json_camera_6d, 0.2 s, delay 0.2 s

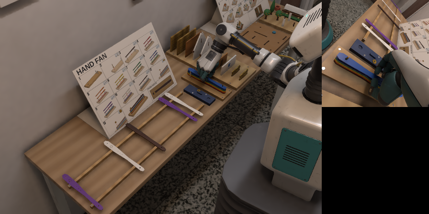R 203 -122 1582, -7 66 75, -68 52 -52, 3, tips 17 33 106, 18 58 108, 6 44 69, -9 41 62, -22 40 55. Base. Camera 1866, 0 -70 -72
{"arm": {"position": [0.203, -0.122, 1.582], "rotation": [0.731, 0.542, -0.415, -0.680, 0.518, -0.520], "gripper": 0.003, "thumb": [0.017, 0.033, 0.106], "index": [0.018, 0.058, 0.108], "middle": [0.006, 0.044, 0.069], "ring": [-0.009, 0.041, 0.062], "little": [-0.022, 0.040, 0.055]}, "base": [0.000, 0.000, 0.000]}

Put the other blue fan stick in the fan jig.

{"arm": {"position": [0.203, -0.117, 1.586], "rotation": [0.736, 0.525, -0.428, -0.675, 0.523, -0.520], "gripper": 0.000, "thumb": [0.017, 0.035, 0.105], "index": [0.019, 0.056, 0.107], "middle": [0.006, 0.044, 0.069], "ring": [-0.010, 0.041, 0.061], "little": [-0.022, 0.040, 0.055]}, "base": [0.000, 0.000, 0.000]}
